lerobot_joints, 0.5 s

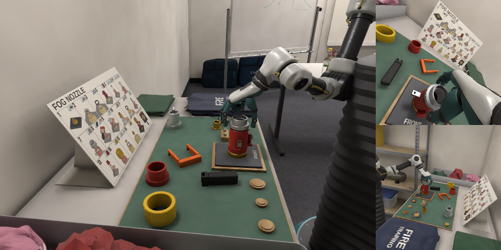R joints 17 0 95 -29 -88 48, 488 -309 145, -1 0 -100, 60 -80 -1, 73, tips 15 2 125, 24 90 125, 6 90 125, -9 40 62, -22 39 56. Torso joints 447. Base. Camera 1085 192 490, -55 -72 -42, -79 62 -2
{"j1.pos": 16.5, "j2.pos": -0.4, "j3.pos": 95.1, "j4.pos": -29.1, "j5.pos": -88.0, "j6.pos": 47.9, "grip.pos": 76, "thumb_x.pos": 15.2, "thumb_y.pos": 2.1, "thumb_z.pos": 124.5, "index_x.pos": 23.9, "index_y.pos": 89.6, "index_z.pos": 125.5, "middle_x.pos": 6.4, "middle_y.pos": 90.0, "middle_z.pos": 125.4, "ring_x.pos": -9.5, "ring_y.pos": 40.1, "ring_z.pos": 61.6, "little_x.pos": -21.8, "little_y.pos": 39.0, "little_z.pos": 55.7, "t1.pos": 446.9, "forward.pos": 0.0, "left.pos": 0.0, "turn_left.pos": 0.0}

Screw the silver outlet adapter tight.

{"j1.pos": 10.6, "j2.pos": 20.1, "j3.pos": 105.9, "j4.pos": 24.3, "j5.pos": -78.6, "j6.pos": -3.3, "grip.pos": 75, "thumb_x.pos": 15.4, "thumb_y.pos": 3.6, "thumb_z.pos": 124.5, "index_x.pos": 23.9, "index_y.pos": 89.8, "index_z.pos": 125.4, "middle_x.pos": 6.3, "middle_y.pos": 90.0, "middle_z.pos": 125.5, "ring_x.pos": -9.5, "ring_y.pos": 40.4, "ring_z.pos": 65.2, "little_x.pos": -21.2, "little_y.pos": 38.9, "little_z.pos": 59.4, "t1.pos": 446.9, "forward.pos": -0.1, "left.pos": 0.0, "turn_left.pos": 0.0}
